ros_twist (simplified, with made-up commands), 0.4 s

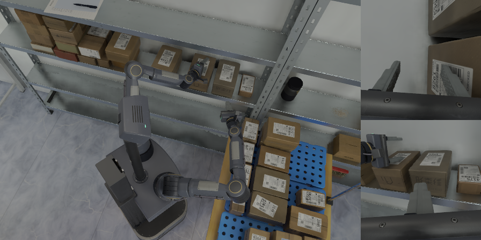R 582 -14 1195, 52 83 -19, 84 -54 -4, 0. L 673 293 1182, 93 29 -22, -21 -7 -98, 68. Base. Camera -188 -537 2583, 31 38 -87, 80 -60 2

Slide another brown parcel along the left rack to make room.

right_twist: {linear: {x: 0.000, y: 0.002, z: 0.000}, angular: {x: 0.00, y: 0.00, z: 0.00}}
right_gripper: {position: 0.000}
left_twist: {linear: {x: -0.036, y: 0.049, z: 0.032}, angular: {x: 0.00, y: 0.00, z: 0.00}}
left_gripper: {position: 0.070}
cmd_vel: {linear: {x: 0.000, y: 0.000}, angular: {z: 0.000}}
